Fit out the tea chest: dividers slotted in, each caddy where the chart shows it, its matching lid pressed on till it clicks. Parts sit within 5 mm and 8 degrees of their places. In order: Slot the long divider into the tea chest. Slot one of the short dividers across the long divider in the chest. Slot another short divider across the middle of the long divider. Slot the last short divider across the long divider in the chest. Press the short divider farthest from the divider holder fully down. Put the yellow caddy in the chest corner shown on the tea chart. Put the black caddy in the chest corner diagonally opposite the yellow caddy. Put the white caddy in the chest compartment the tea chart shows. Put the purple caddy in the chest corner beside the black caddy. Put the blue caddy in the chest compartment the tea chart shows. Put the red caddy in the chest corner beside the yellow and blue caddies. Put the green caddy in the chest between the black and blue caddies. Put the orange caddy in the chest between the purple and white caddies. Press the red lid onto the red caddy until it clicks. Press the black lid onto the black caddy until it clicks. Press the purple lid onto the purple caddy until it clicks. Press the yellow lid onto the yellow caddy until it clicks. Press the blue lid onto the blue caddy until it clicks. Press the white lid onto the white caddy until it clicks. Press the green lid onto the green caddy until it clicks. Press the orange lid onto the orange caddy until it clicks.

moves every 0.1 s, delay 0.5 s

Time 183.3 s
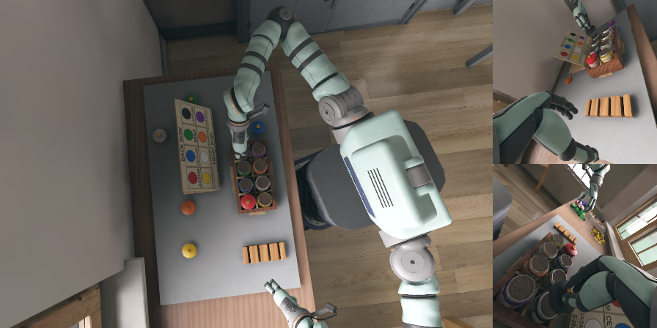C582 R494738296500600500492500400005t513530605i518548606m504548605e523705385 L524736187500600500579500439059t513497605i518425605m503425605e608694139

R501515502
R502511501
R502507501
R501506500
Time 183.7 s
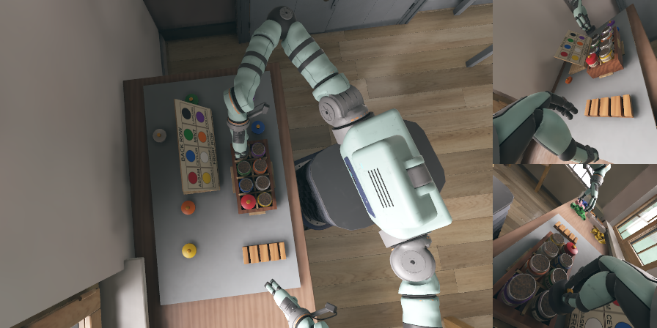C582 R493739296500600499492499400005t513530605i518548606m504548605e524706385 L525736187500600500579500439059t513497605i518425605m503425605e608694139

R501506500
R501506501
R501506501
R501507501
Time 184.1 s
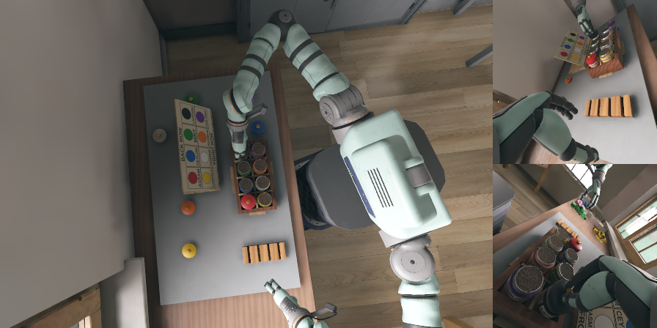C582 R493746297501600497492497400005t513530605i518548606m504548605e525711386 L525736187500600500579500439059t513497605i518425605m503425605e608694139

R500509501
R500509501
hold
hold
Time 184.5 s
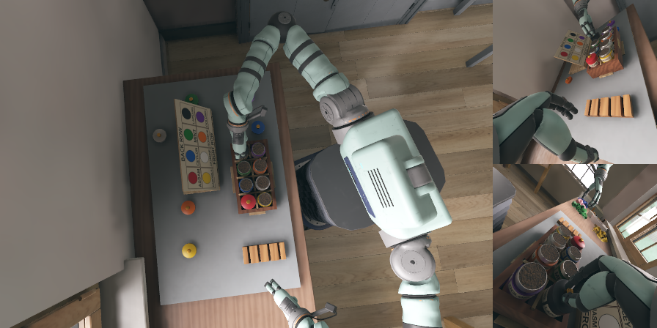C582 R493749297501600497492497400005t513530605i518548606m504548605e525713386 L525736187500600500579500439059t513497605i518425605m503425605e608694139

hold
R500506501t501509498i499494498m500498499
R500503501t500503499i500498499m500499499
R501501501t500499500i500501500m500501500
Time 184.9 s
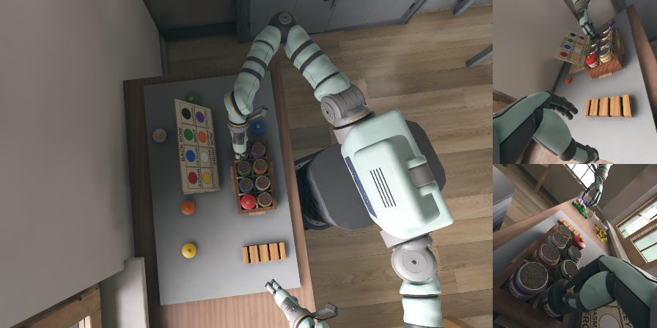C582 R493749297501600497492497400005t513530604i518548606m504548605e525714386 L525736187500600500579500439059t513497605i518425605m503425605e607694139

R501500501i500501500
R501499501t500498500i500502500m500502500
R501497502t500497500i500503500m500503500
R502488504t500494500i500507500m500507500
R502479508t500492500i499510499m500509500
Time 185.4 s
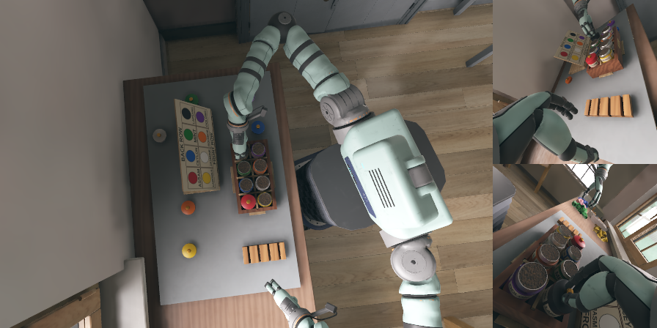C582 R493749297501600498492498400006t513530604i518549606m504548605e524713386 L525736187500600500579500439059t513497605i518425605m503425605e607694139

R504479523t500494500i499506499m500506500e517498511
R506483539t500497500e528515517
R507489550e533526517
R507496554501500500500i500499500
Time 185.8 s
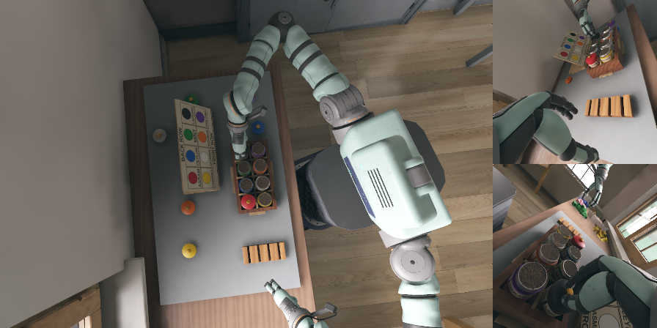C582 R493748297501600497492498400011t513527604i519551606m504551605e525713386 L525736187500600500579500439059t513497605i518425605m503425605e607694139

R507501554502500500500
R508506553503499500500
R507511552
R507516551502500500500
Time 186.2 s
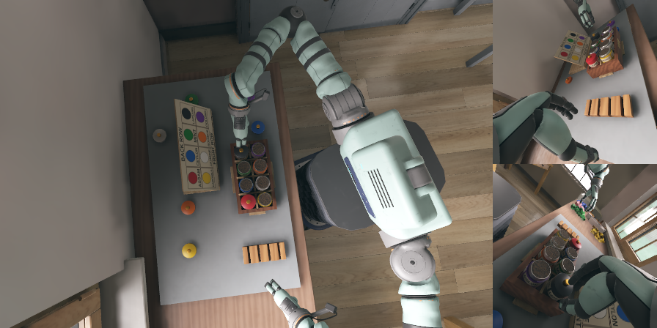C582 R495740309501600497492497400025t513521604i518558605m504558605e533713391 L525736187500600500579500439059t513497605i518425605m503425605e608694139

R506524545502500500500
R505531537
R504531523
R502525510
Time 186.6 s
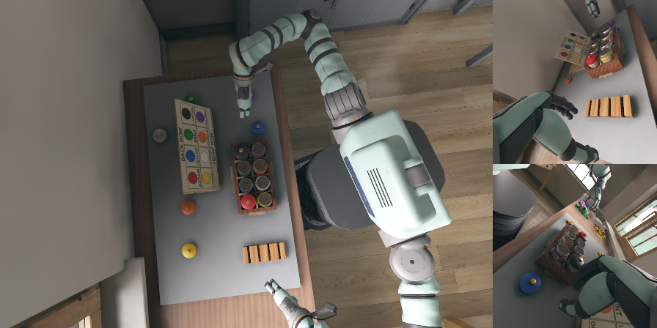C582 R497742333500600498492498400024t513521604i518558605m504558605e549725397 L525736187500600500579500439059t513497605i518425605m503425605e608694139

R501514503
hold
hold
hold
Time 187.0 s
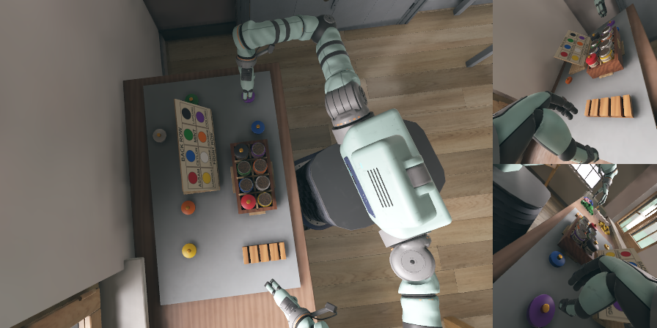C582 R499754352500600499492499400024t513521604i518558605m504558605e562733397 L525736187500600500579500439059t513497605i518425605m503425605e607694139

R502499500
R501500500
R500505501
R500510503
R501513502e501513494
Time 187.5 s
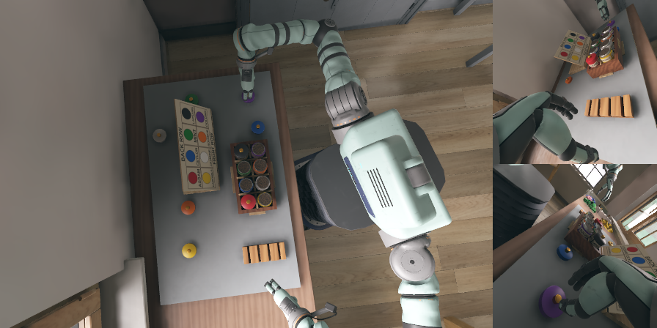C582 R499759353500600500492500400024t513521604i518558605m504558605e564737396 L525736187500600500579500439059t513497605i518425605m503425605e607694139

R501514501
R501510500
R502506500
R501502499
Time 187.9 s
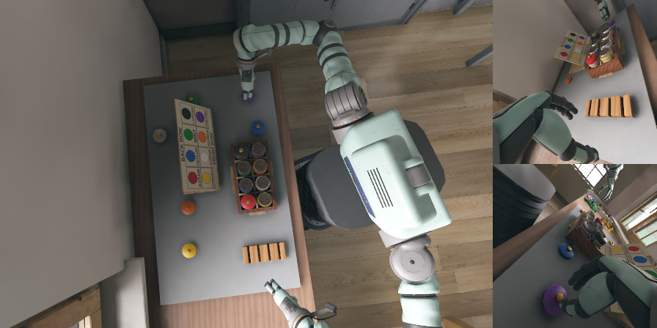C582 R499761353500600500492500400024t513521604i518558605m504558605e564738396 L525736187500600500579500439059t513497605i518425605m503425605e607694139

hold
hold
hold
hold
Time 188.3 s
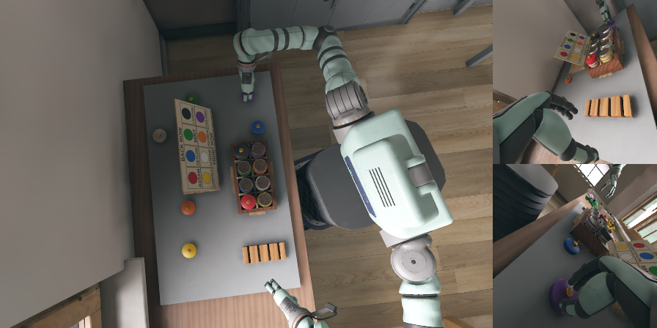C582 R499767354500600500492500400024t513521604i518558605m504558605e565743394 L525736187500600500579500439059t513497605i518425605m503425605e607694139

hold
hold
Ri500501501
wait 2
Rt500505500i500495500m500495500
Ri500493500
Rt500505500m500495500
Rt500504500i500492499m500495500
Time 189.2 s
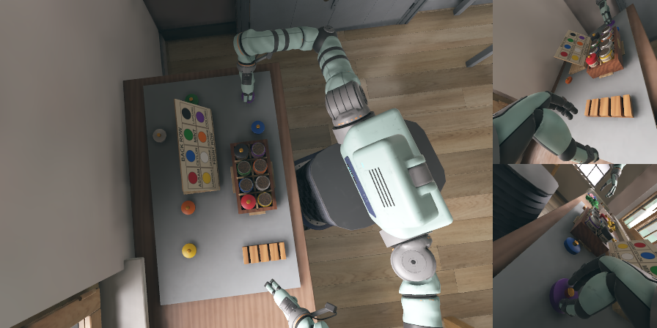C582 R499768354500600500492500400024t513521604i518557605m504558605e565743394 L525736187500600500579500439059t513497605i518425605m503425605e607694139

Rt500504500i500492499m500495500
Rt500504500i500492499m500495500
R501499500t500504500i500499500m500495500
Rt500499500m500497500
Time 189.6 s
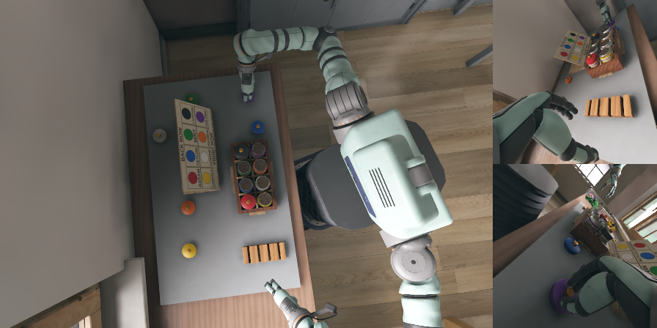C582 R499767354500600500492500400017t513525604i518555606m504554605e565743394 L525736187500600500579500439059t513497605i518425605m503425605e607694139

Rt500505498i500496498m500499499
Rt501509497i500492497m500499498
Ri500493498
Ri499495499m500498499
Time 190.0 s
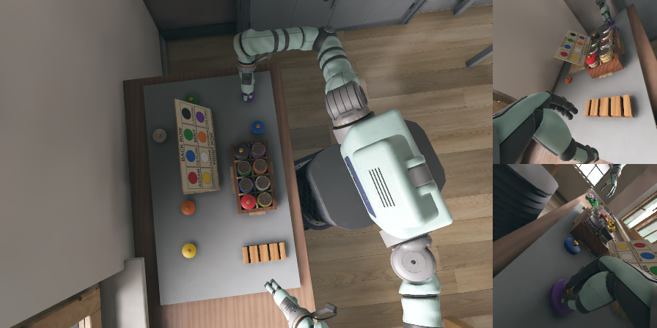C582 R499767354500600500492500400008t513528605i518548606m504549606e565743394 L525736187500600500579500439059t513497605i518425605m503425605e607694139

R501492499
R502481497500499500500
R503470490500498500500t500507498i500494498
R504463480500497500500
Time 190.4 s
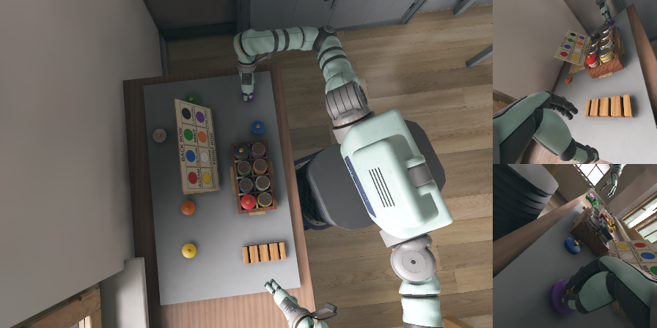C582 R499768354500600500492500400007t513528604i518547605m504548605e565743394 L525736187500600500579500439059t513497605i518425605m503425605e607694139

R506462471500495500500
R507465464500494500500t501509497i499494497m500497498e476480502
R507468460499493500500t501510497i499493497m500496498
R508471458499493500500
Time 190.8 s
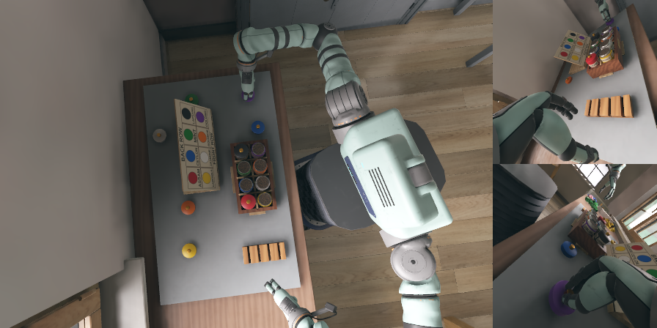C582 R499762352500600500493500400007t513529604i518548606m504549605e565741395 L525736187500600500579500439059t513497605i518425605m503425605e607694139

R508475456499493500500t502510497
R508478454499493500500
R509481453499493500500
R509484452499494500500
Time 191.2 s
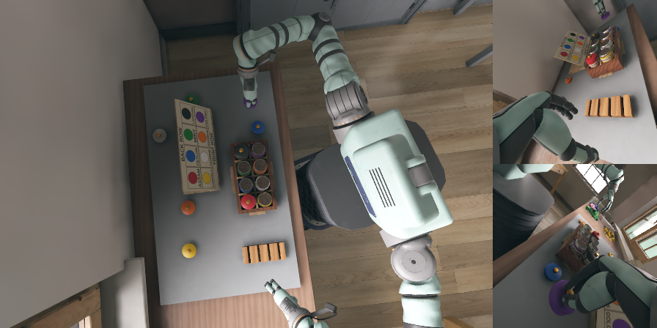C582 R502746339500600501501501400006t512529604i518547605m503548605e557730397 L525736187500600499579500439059t513497605i518425605m503425605e607693139

R508490455499495500500
R507497461
R505505473498499501500
R503513487
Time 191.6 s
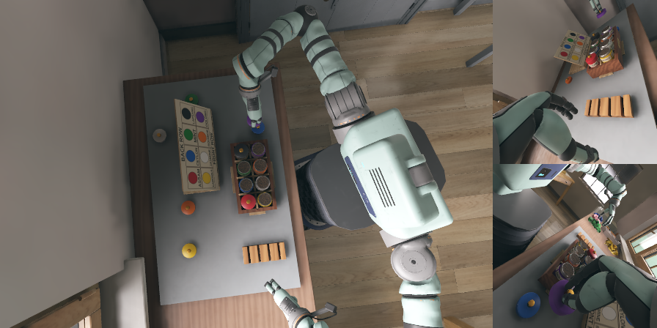C582 R505736319500600501512501401006t513529604i518547605m503548605e543719396 L525736187500600499579500439059t513497605i518425605m503425605e607693139

R502513497
hold
R500500501
hold
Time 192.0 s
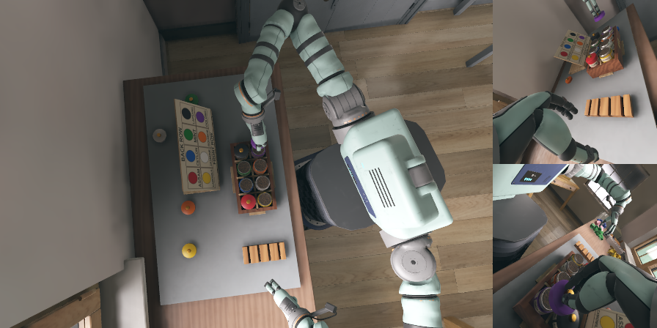C582 R508734300500600501518501402006t513529604i518547605m503548605e531700389 L525736187500600499579500439059t513497605i518425605m503425605e607693139

hold
R501505501
R501512502500500499500
R501515502
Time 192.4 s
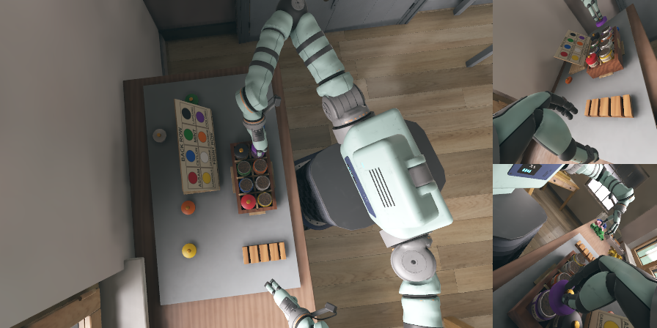C582 R508738298500600500518500402006t513529604i518547605m503548605e530696388 L525736187500600500579500439059t513497605i518425605m503425605e608693139

R502514501
R502511501
R502508501
R502506501
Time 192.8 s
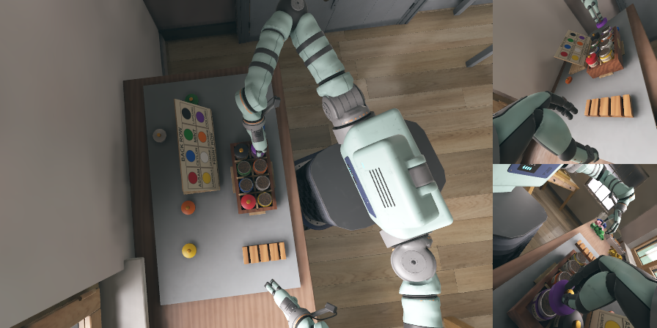C582 R508741298500600500518500402006t513529604i518547605m503548605e530696388 L525736187500600500579500439059t513497605i518425605m503425605e608693139

R501505501
R501505501
R501505501
R501507501e498513502
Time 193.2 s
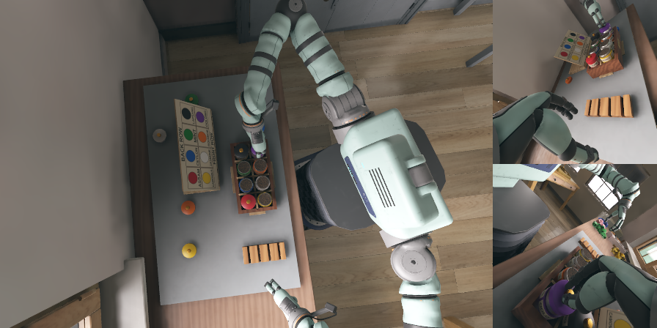C582 R508747298501600500518500402006t513529604i518547605m503548605e530696388 L525736187500600500579500439059t513497605i518425605m503425605e608693139

R501509502e498517502
hold
R501509502
hold
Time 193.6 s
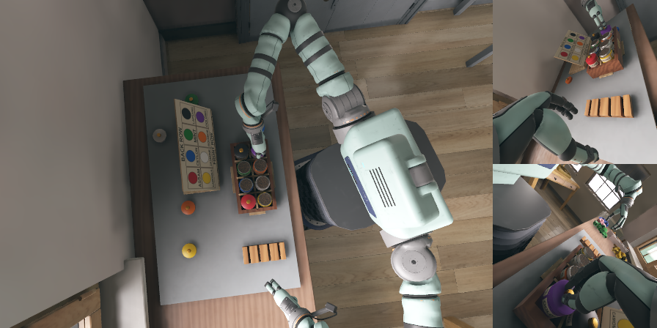C582 R508749298501600500518500402006t513529604i518547605m503548604e529696387 L525736187500600500579500439059t513497605i518425605m503425605e608693139

hold
R501506502t501508498i499495499m500498500
R501504502t500503500i500498500m500499500
R500502502t500499500i500501500m500501500
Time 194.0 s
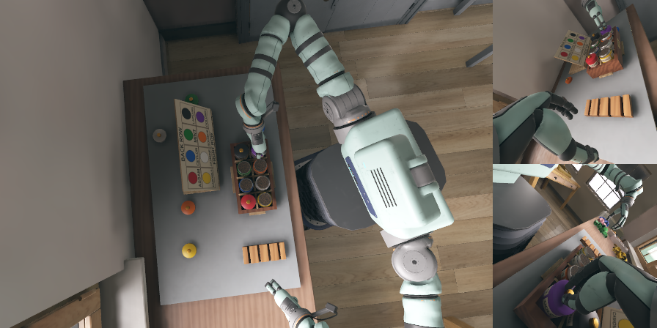C582 R508749298501600500518500402006t513529604i518546605m503548604e529698387 L525736187500600500579500439059t513497605i518425605m503425605e607693139

R501500502t500499500i500502500m500502500
R501499502t500498500i500503500m500502500
R501497501t500497500i500503500m500503500
R500490499t500493500i500508500m500506500
R498483496500501501500t500493500i500510500m500507500
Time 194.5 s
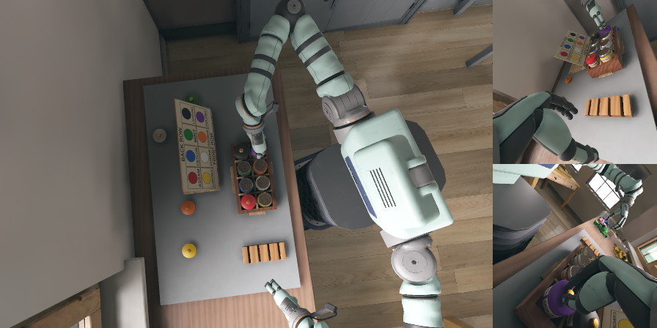C582 R508749298501600500518500402006t513528604i518546605m503548605e529698387 L525736187500600500579500439059t513497605i518425605m503425605e607694139

R495484491500502501500t500496500i500507500m500506500e490495493
R492489487500502500500
R490493485500502500500
R489493485500503500500
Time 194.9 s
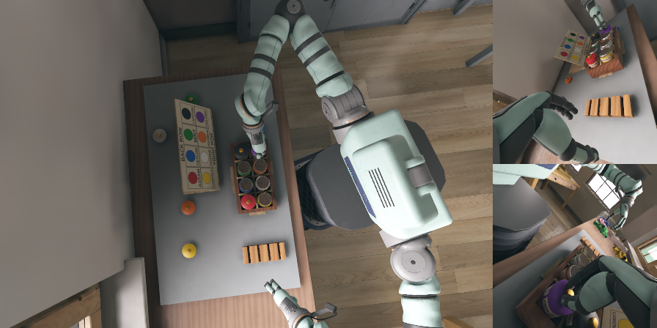C582 R508749298501600500518500402010t513527604i518549605m503550605e529698388 L525736187500600500579500439059t513497605i518425605m503425605e607694139

R485492478499505501500
R476493463499508501500
R468494452500511500500
R465495448500514500500
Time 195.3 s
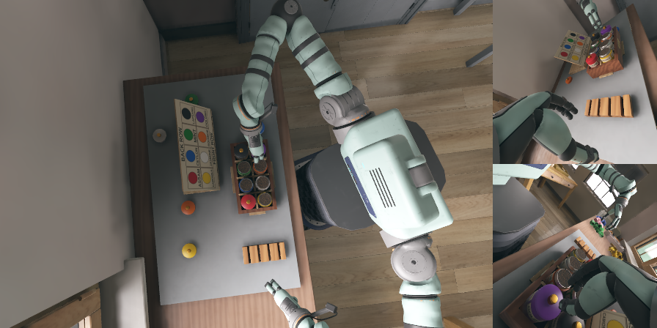C582 R506743294500600500516500401024t513521604i518557605m503557605e525698385 L525736187500600500579500439059t513497605i518425605m503425605e608693139

R465497447500516501500
R466499448499517502500
R466501449499517502500
R466502450499517501500
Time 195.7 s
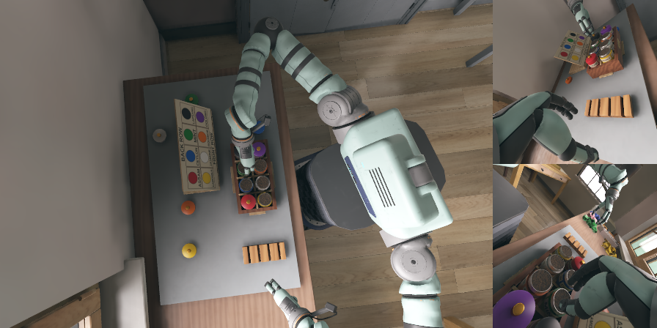C582 R498741283500600500508500400024t513521604i518557605m503557605e511709375 L525736187500600499579500439059t513497605i518425605m503425605e608693139

R465505449499517501500
R465507449499516501500
R465509450499515501500
R466512451498514502500
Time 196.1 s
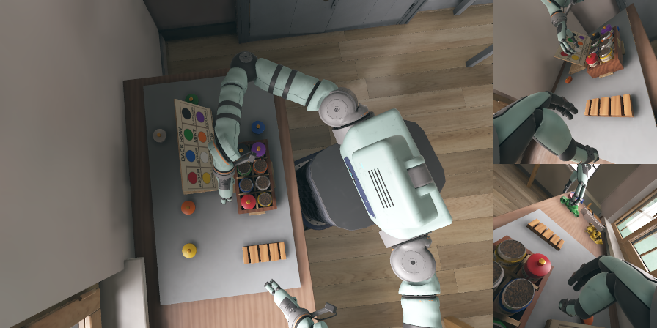C582 R482740259501600501486501401024t513521604i518557605m503557605e496715352 L524736187500600499579500439059t513497605i518425605m503425605e608693139

R468517454498512502500
R471523459499509501500
R478525470499506501500
R488526484499504502500
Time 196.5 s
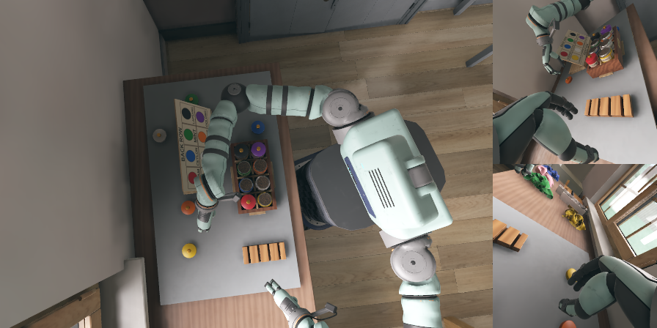C582 R467743236501600501462502408024t513521604i518557605m503557605e490716327 L525736187500600499579500439059t513497605i518425605m503425605e608693139

R495520495
R499510501
R500502502499500500500
hold
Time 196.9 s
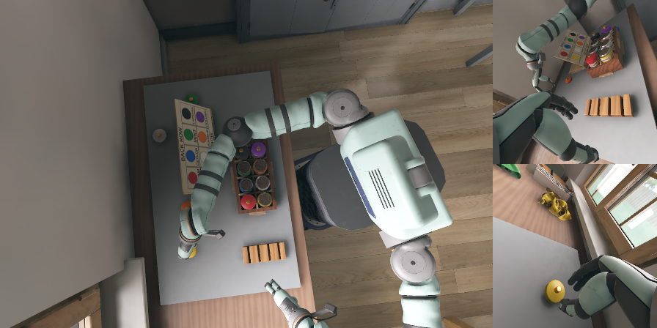C582 R452750215501600501447502415024t513521604i518557605m503557605e492717302 L525736187500600500579500439059t513497605i518425605m503425605e608693139

hold
R500506502
R499512503
R500514502
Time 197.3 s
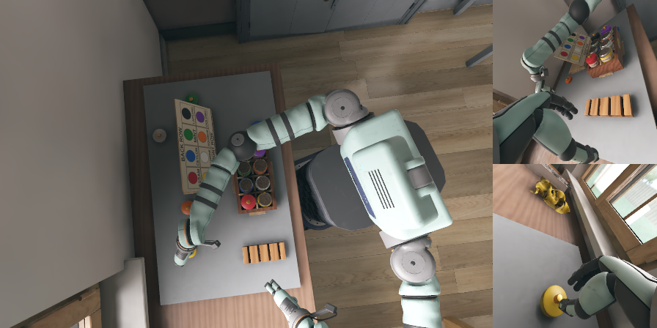C582 R449759210500600501444500417024t513521604i518557605m503557605e495720295 L525736187500600500579500439059t513497605i518425605m503425605e608693139

R500513502
R501510502
R501505502
R501501501
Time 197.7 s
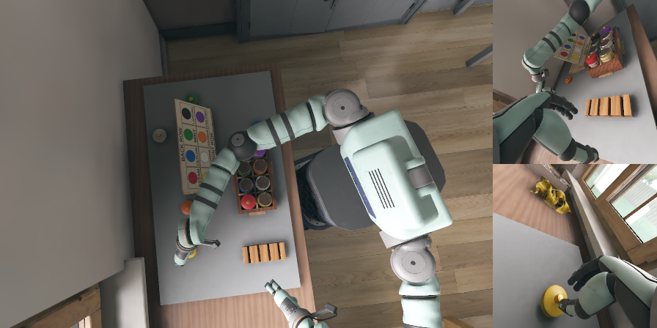C582 R449760210500600500444500417024t513521604i518557605m503557605e495721295 L525736186500600500579500439059t513497605i518425605m503425605e608693139

hold
hold
hold
hold
